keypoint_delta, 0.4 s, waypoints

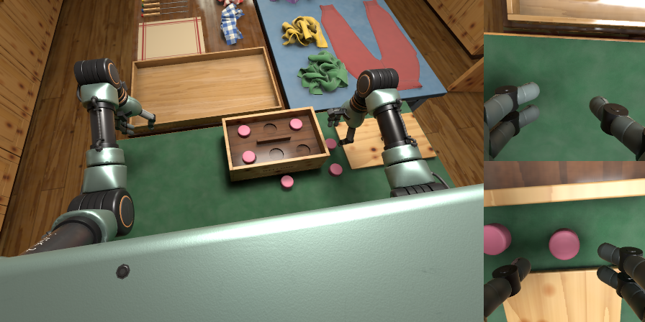R 331 673 415, -4 100 -1, -15 0 99, 62, tips 0 -40 146, 12 39 147, -12 39 146. L -332 625 405, -1 100 4, 99 0 16, 46, tips 0 32 146, 12 -31 147, -12 -31 146. Base. Camera 769, 0 91 42, 100 0 0

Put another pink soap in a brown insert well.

R500571497502501497499500505t500500500m500501500 L500500500495500499504500501t500500500i500500500m500501500 B500500500
